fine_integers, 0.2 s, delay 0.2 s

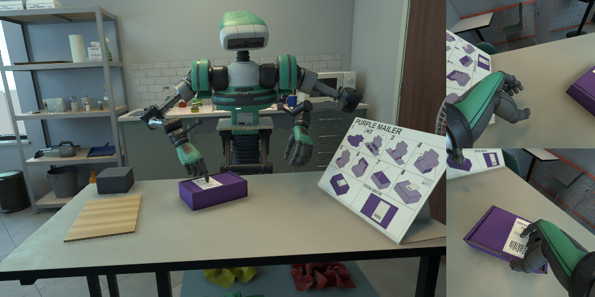R 465 -163 82, -22 23 -95, 86 51 -7, 40, tips 15 10 124, 15 85 126, 7 44 74, -10 41 66, -22 39 59. L 433 165 124, 7 -42 -90, -96 -28 5, 46, tips 15 -17 124, 21 -78 126, 4 -77 125, -12 -78 121, -27 -79 109. Base. Camera 1497 8 456, -96 -8 -25, -7 100 -5
46474,-16312,8158,-14139,-24480,-1347,3981,1459,957,12433,1505,8511,12575,653,4365,7407,-987,4055,6631,-2165,3864,5941,43291,16454,12362,22472,-16717,4580,4569,1465,-1656,12419,2067,-7752,12558,385,-7699,12514,-1226,-7757,12121,-2698,-7947,10898,0,0,0

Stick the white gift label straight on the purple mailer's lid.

47431,-14536,8957,-14351,-25226,-1045,5035,1519,362,12434,1480,9301,12474,655,4350,7381,-990,4066,6642,-2125,3863,5877,43365,16448,12343,22470,-16711,4566,4565,1450,-1669,12419,2070,-7746,12561,389,-7706,12510,-1223,-7776,12124,-2703,-7962,10897,6,20,1
